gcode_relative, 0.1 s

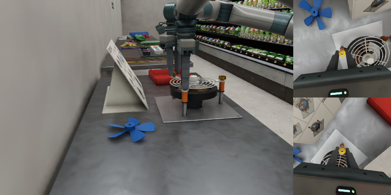R 667 -87 951, 0 0 -100, -58 -81 0, 29. L 589 110 952, 1 0 -100, 27 -96 0, 27. Camera 469 959 1189, 29 -90 -32, -96 -29 -3

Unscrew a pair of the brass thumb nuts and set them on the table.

T1 G91 G1 X0.0 Y-0.1 Z0.0 A0.0 B0.0 C12.0 S0.4
T2 G91 G1 X0.0 Y-0.1 Z0.0 A0.0 B0.1 C11.2 S0.0
